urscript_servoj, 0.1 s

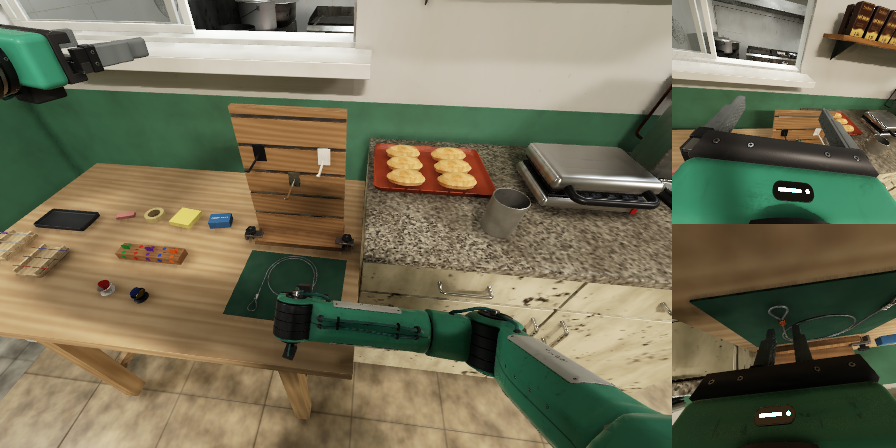R joints 44 10 -82 101 3 -95 86, 540 54 30, 67 -7 -74, 10 99 0, 24. L joints 72 71 -38 128 54 -52 -137, 583 297 592, 94 -33 -7, -33 -94 -3, 110. Torso joints 682. Camera 137 -1 677, 72 -3 -69, -4 -100 0
servoj([0.7730, 0.1733, -1.4259, 1.7559, 0.0525, -1.6573, 1.5063]) # right
rq_move(199) # right
servoj([1.2551, 1.2447, -0.6553, 2.2419, 0.9359, -0.9064, -2.3871]) # left
rq_move(0) # left
set_torso([0.682])

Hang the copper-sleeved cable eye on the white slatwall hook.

servoj([0.7631, 0.1755, -1.4290, 1.7273, 0.0415, -1.6244, 1.5089]) # right
